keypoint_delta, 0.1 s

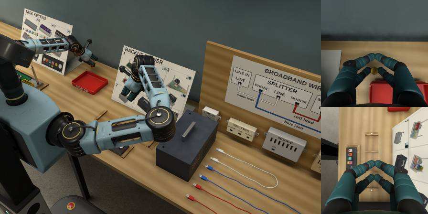R -142 862 988, -34 92 20, 54 2 84, 0, tips 19 -6 130, 19 8 130, -19 6 130, -19 -7 130. L -408 1006 1464, 29 84 46, 84 1 -55, 0, tips 19 8 130, 19 -5 131, -19 -15 131, -19 15 131. Base. Camera 1872, 0 69 73, 100 0 0

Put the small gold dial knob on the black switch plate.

R499500499t500502499i500497500m500497499r500504499 L515491437512499487515499491t500497499i500504498m500506498r500495499 B500500500
